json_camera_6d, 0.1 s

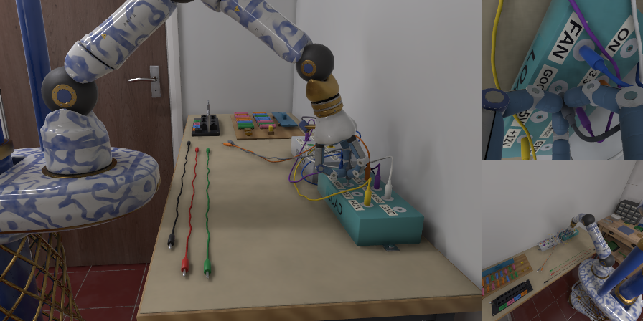R 231 32 828, 35 88 31, 93 -35 -3, 7, tips 0 -9 130, 12 3 133, -12 4 133. Base. Camera 1215, 0 -95 -31
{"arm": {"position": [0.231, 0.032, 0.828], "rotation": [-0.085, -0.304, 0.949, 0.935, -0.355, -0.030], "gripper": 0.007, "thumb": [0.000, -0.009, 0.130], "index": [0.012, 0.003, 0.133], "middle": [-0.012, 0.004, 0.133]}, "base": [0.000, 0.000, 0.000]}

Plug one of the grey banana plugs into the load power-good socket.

{"arm": {"position": [0.231, 0.032, 0.828], "rotation": [-0.085, -0.304, 0.949, 0.935, -0.354, -0.030], "gripper": 0.000, "thumb": [0.000, -0.003, 0.126], "index": [-0.004, -0.002, 0.122], "middle": [0.004, -0.003, 0.122]}, "base": [0.000, 0.000, 0.000]}
